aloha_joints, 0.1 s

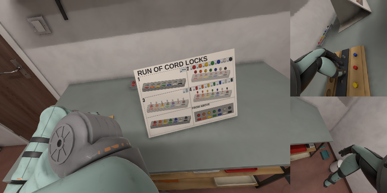R joints 107 83 -68 132 -128 100 -134, 428 -186 278, 0 0 -100, 100 0 0, 81, tips 13 -10 103, 18 89 104, 3 90 105. L joints -52 1 72 129 107 -88 -10, 6 517 26, 0 0 -100, -92 -39 0, 12, tips 13 -27 104, 20 -52 105, 6 -51 105. Torso joints 227. Base. Head 62 39. Camera 105 76 516, 26 69 -68, 88 -46 -13
[-0.901, 0.018, 1.256, 2.258, 1.870, -1.542, -0.170, 0.15, 0.013, -0.027, 0.104, 0.020, -0.052, 0.105, 0.006, -0.051, 0.105, 1.864, 1.441, -1.191, 2.311, -2.236, 1.745, -2.344, 1.00, 0.013, -0.010, 0.103, 0.018, 0.089, 0.104, 0.003, 0.090, 0.105, 0.227, 0.000, 0.000, 0.000, 1.091, 0.688]

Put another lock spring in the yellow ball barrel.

[-0.900, 0.020, 1.255, 2.256, 1.868, -1.542, -0.171, 0.15, 0.013, -0.027, 0.105, 0.020, -0.052, 0.105, 0.006, -0.051, 0.105, 1.864, 1.441, -1.191, 2.311, -2.236, 1.745, -2.344, 1.00, 0.013, -0.010, 0.103, 0.018, 0.089, 0.104, 0.003, 0.090, 0.105, 0.227, 0.000, 0.000, 0.000, 1.089, 0.687]
